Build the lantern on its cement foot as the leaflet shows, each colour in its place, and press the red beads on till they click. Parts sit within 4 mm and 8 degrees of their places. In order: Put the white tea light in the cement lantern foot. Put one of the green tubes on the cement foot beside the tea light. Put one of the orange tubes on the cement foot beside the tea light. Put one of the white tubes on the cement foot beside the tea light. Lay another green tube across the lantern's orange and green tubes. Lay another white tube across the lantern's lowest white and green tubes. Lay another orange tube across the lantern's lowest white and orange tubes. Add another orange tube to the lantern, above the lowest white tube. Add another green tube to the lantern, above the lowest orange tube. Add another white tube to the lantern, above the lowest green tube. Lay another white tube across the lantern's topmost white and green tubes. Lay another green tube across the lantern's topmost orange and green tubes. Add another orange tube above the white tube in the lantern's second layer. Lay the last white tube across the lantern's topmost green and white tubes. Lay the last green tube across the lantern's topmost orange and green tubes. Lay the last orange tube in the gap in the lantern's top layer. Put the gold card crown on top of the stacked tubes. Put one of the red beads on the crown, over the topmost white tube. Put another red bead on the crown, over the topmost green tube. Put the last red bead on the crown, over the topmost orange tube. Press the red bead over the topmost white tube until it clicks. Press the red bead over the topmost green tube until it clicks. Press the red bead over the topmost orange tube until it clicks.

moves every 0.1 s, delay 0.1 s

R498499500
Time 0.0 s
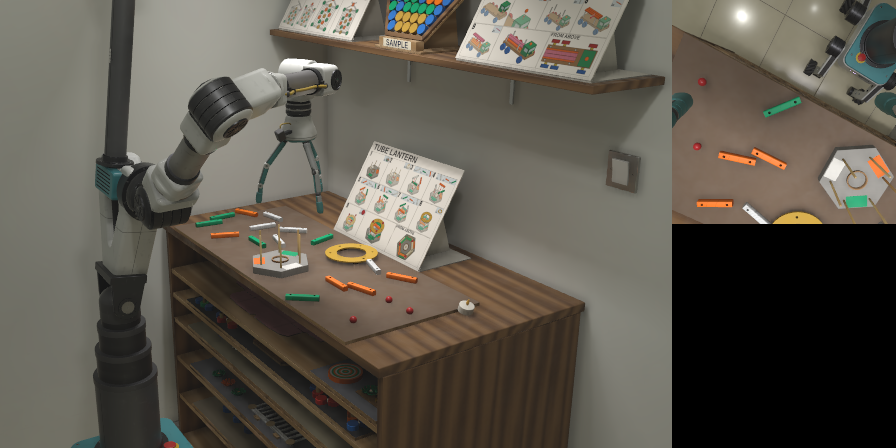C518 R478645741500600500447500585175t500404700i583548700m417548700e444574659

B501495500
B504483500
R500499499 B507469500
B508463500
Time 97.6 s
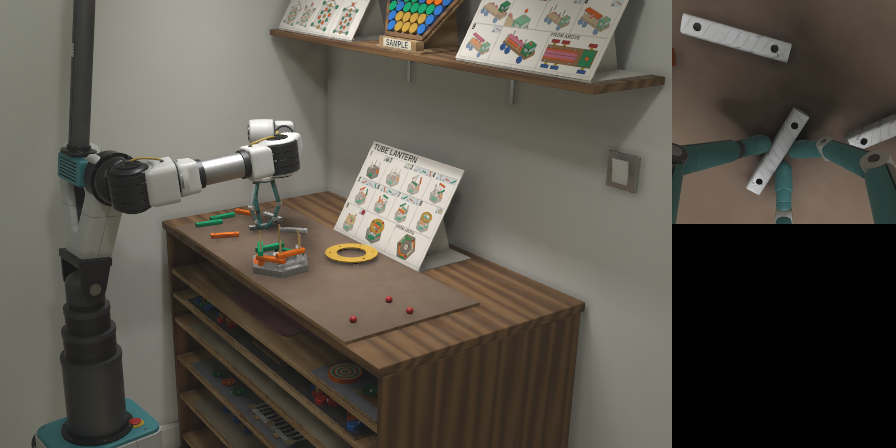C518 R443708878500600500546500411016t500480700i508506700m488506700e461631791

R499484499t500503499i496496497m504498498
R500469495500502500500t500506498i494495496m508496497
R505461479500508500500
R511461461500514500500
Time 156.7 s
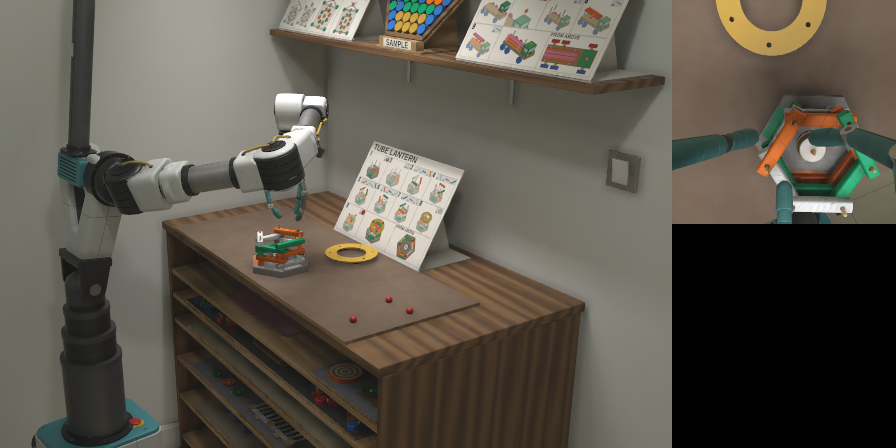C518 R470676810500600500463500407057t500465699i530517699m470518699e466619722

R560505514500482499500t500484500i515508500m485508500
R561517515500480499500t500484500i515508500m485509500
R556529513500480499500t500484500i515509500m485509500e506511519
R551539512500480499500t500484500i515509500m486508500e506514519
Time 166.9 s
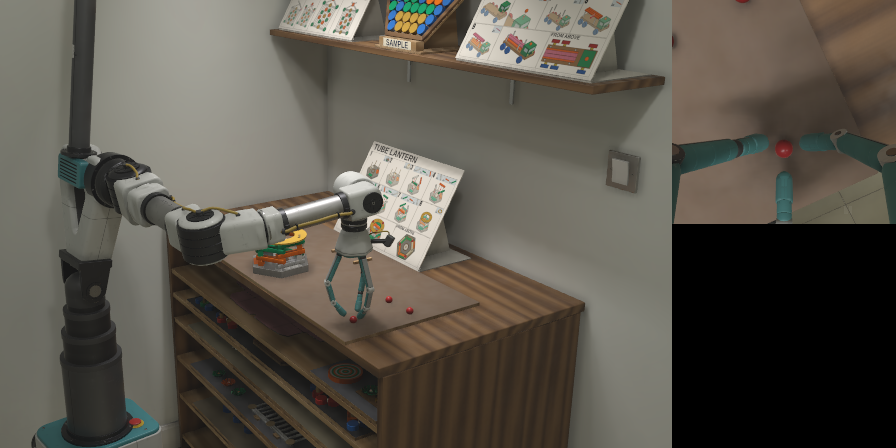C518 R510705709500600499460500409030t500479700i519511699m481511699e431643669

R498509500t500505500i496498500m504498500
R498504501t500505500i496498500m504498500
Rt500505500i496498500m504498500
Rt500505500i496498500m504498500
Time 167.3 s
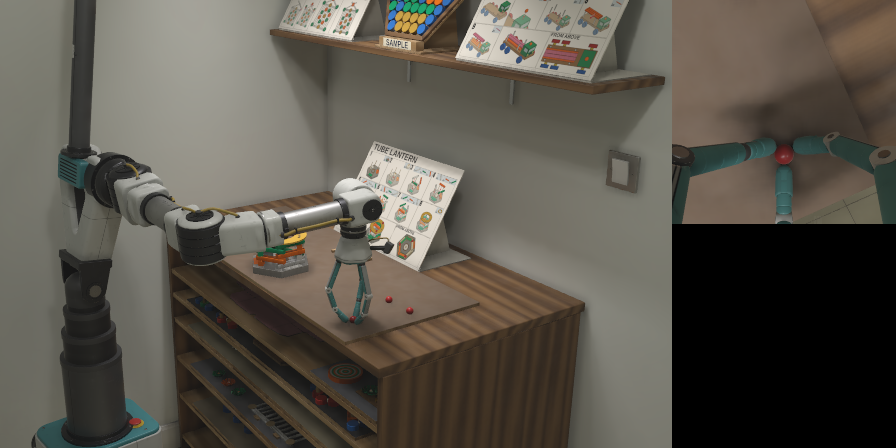C518 R510708709500600499460500409017t500486700i513508699m486508699e430643668

R499499500t500506500i496497500m504498500
Rt500503499i497498499m503498499
R499496500t500504498i494496498m506496498
R498483501i494496497
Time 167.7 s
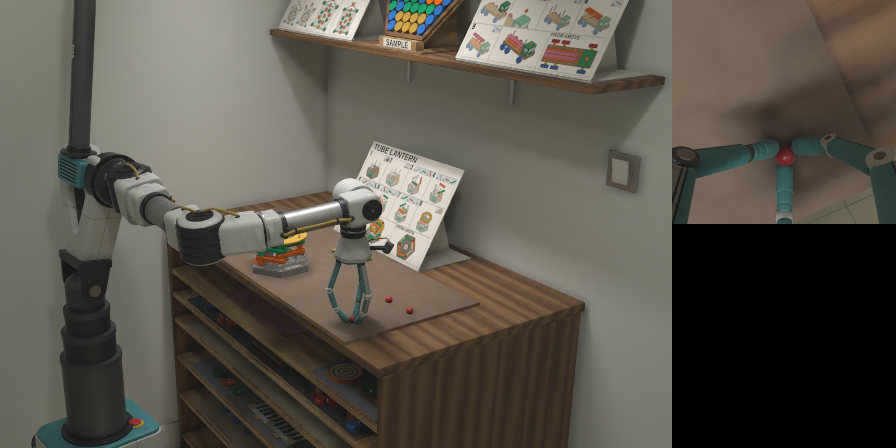C518 R510708709500600500460500409014t500488700i512507700m488507700e430643668

R495469505m505497498
R484462519i495497498
R472465535
R463471548
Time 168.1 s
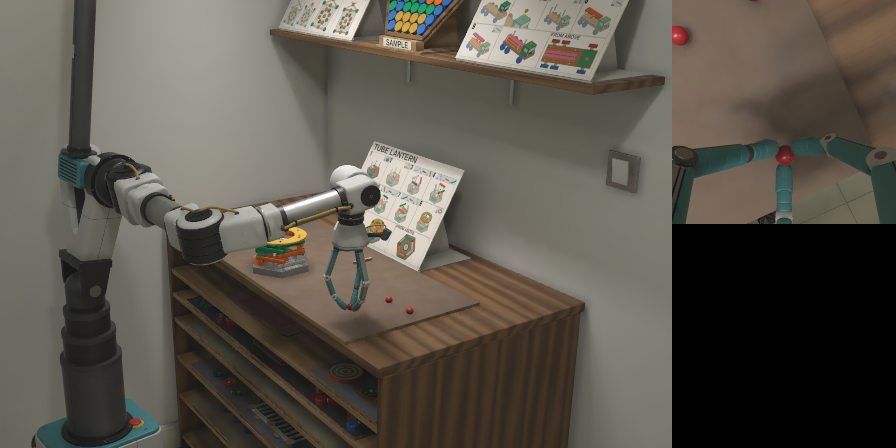C518 R507699713501600500460500409013t500488700i512507699m488507700e431642668

R459475553
R457477555e509499505
R456478555e512499508
R456478556e516498512
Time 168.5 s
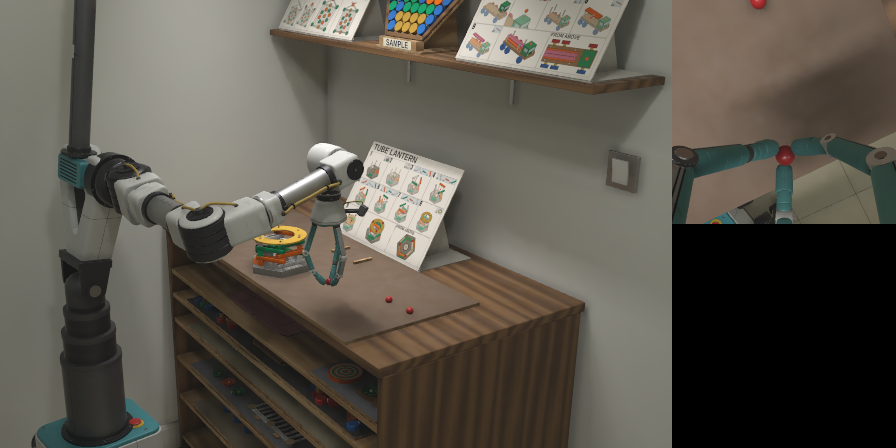C518 R494691730501600499460500409013t500488700i512507699m488507700e432641669

R456478555
R457478556501500501500
R457479555
R457479555
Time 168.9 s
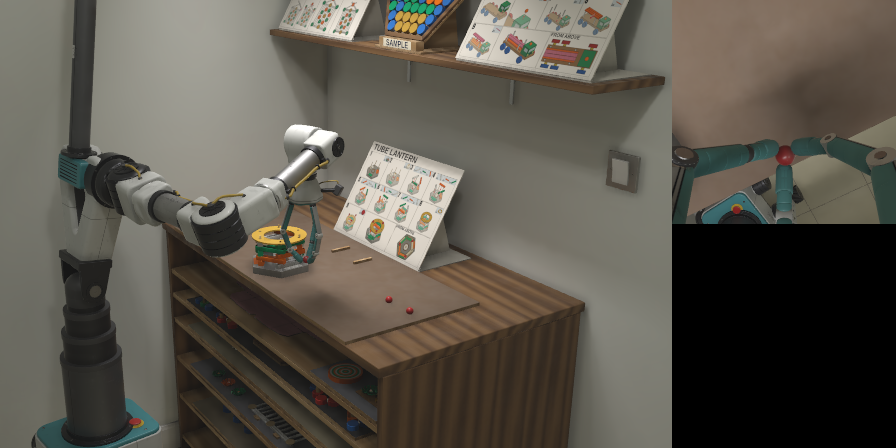C518 R480684749501600499460500409013t500488700i512507699m488507700e438640674

R456480555
R456482556e531486533
R456486557e531484537
R455491557e531482541
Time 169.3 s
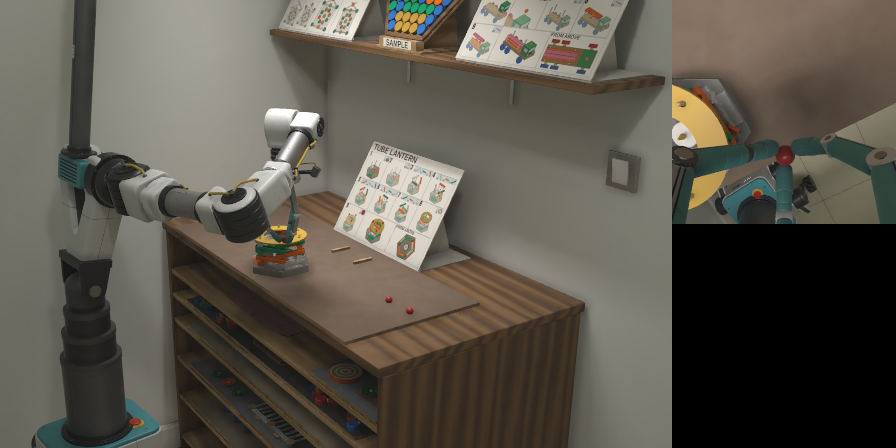C518 R466678768501600500460500409013t500488700i512507699m488507700e449636685

R456497555e528484543
R462505547
R471511536
R482511521
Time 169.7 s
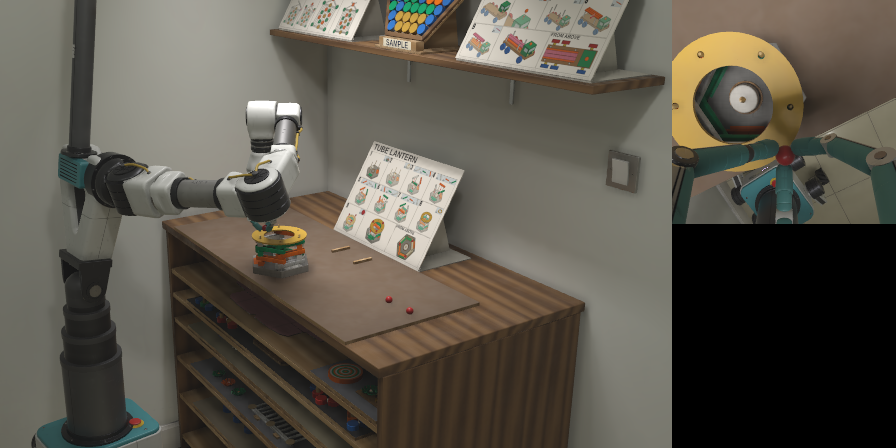C518 R452678786501600499460500409013t500488700i512507699m488507700e459630700

R491506510
hold
hold
hold
R499501501
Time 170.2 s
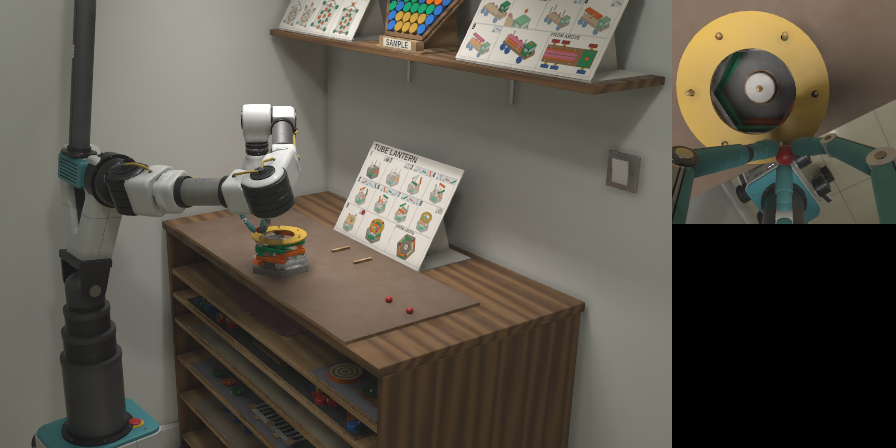C518 R449680789500600500459500409013t500488700i512507699m488507700e461629705

R499502501
R499505501
R499506501
R499507501
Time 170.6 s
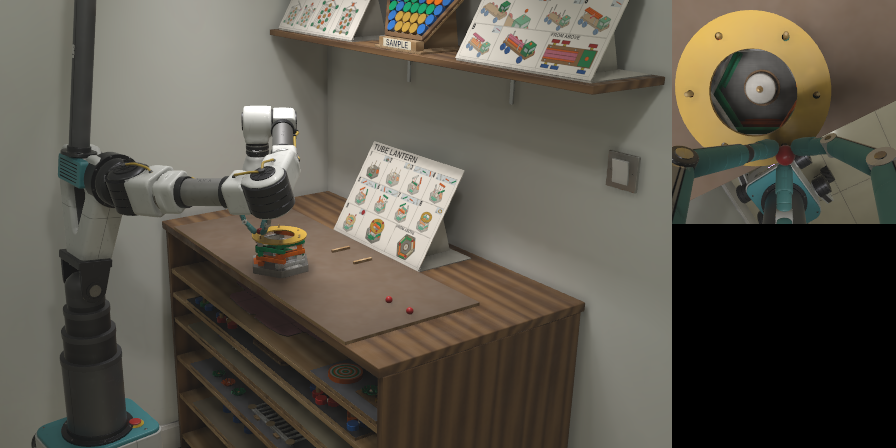C518 R449681789500600500460500409013t500488700i512507699m488507700e462630705

R499507500
R499505500
hold
hold
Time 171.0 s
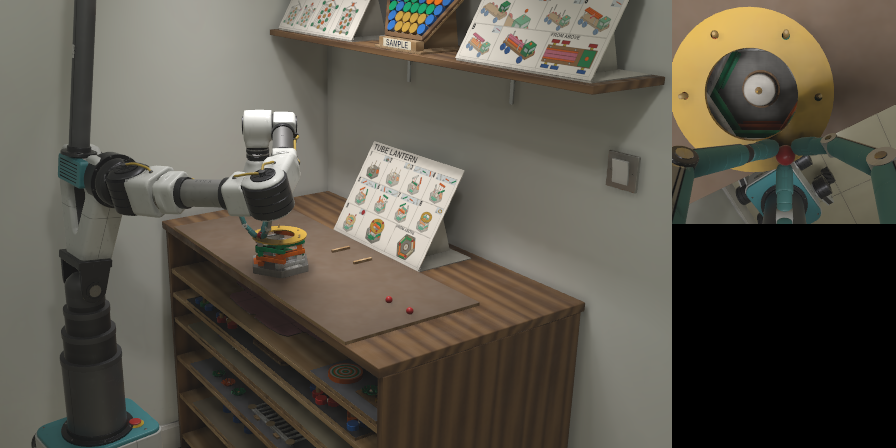C518 R449684789500600500460500409013t500488699i512507700m488507700e461631704

Ri494498498m505496498
hold
hold
R498499500t500502499i497499499m502498499
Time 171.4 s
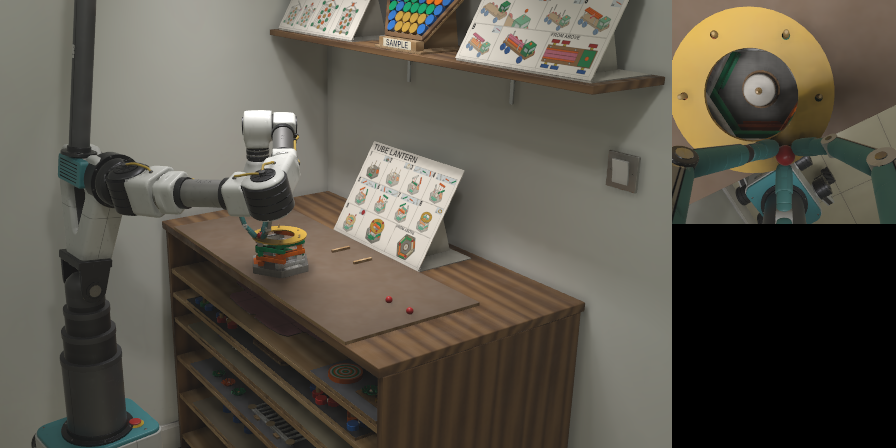C518 R449684789500600500460500409013t500488699i512508699m488507700e461631704

R498500500t500499500i500499500m500501500
Ri501500500m499501500
Rt500499500i502501500m499501500
Rt500498500i502501500m498501500
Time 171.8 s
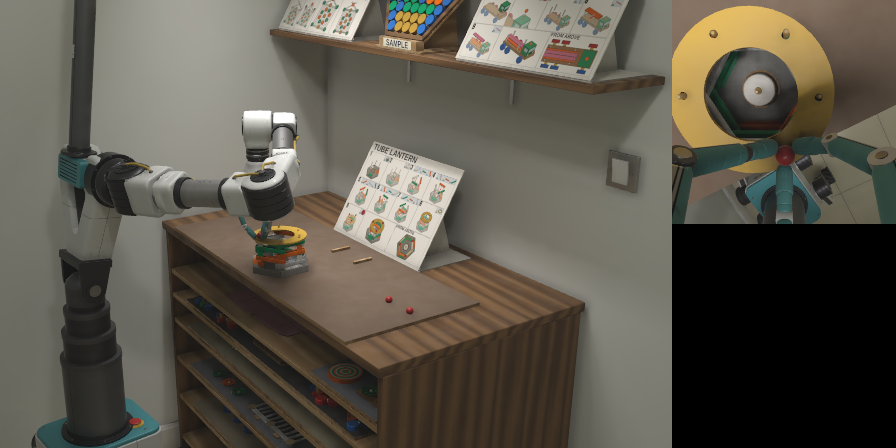C518 R449684789500600500460500409016t500487700i513508700m487508700e461631704

R499497500t500497500i502502500m498501500
R501485499t500491500i507504500m493504500
R505474496t500492500i506503500m494503500
R520474485
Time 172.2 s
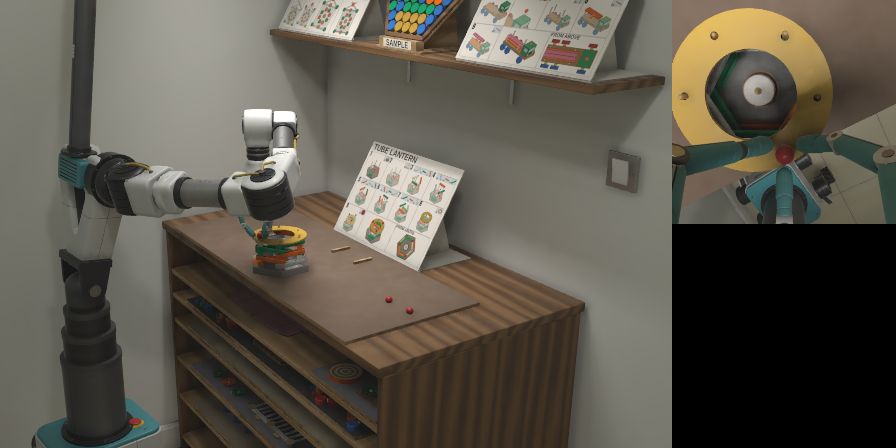C518 R450682789500600500460500409029t500480700i518511700m482511700e461631704

R535482474t500498500
R547491465
R552497461
R553501461
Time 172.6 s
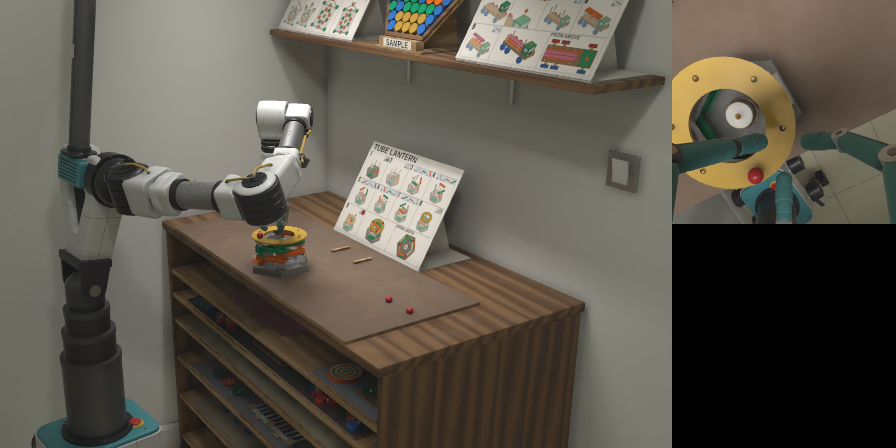C518 R462677781500600500460500409034t500476700i520512700m480512700e458631698

R553504461
R552508461
R552511461
R551513462
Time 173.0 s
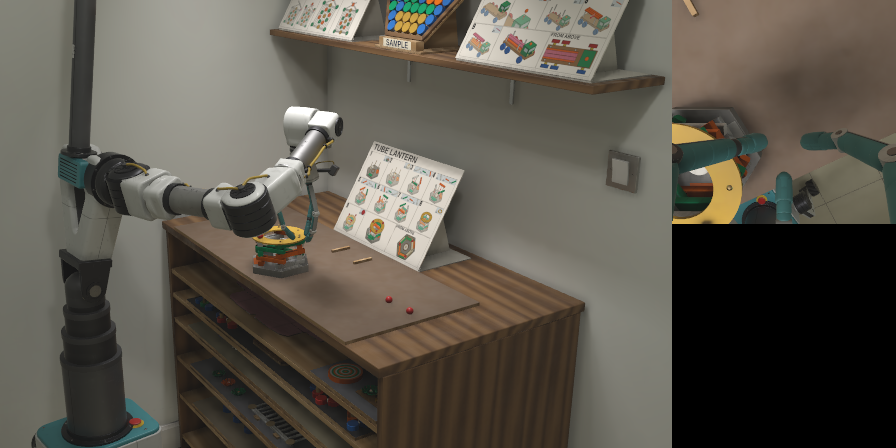C518 R480679768499600500460500409034t500476700i520512700m480512700e452635689

R551514462
R551515462
R551515462
R551515462
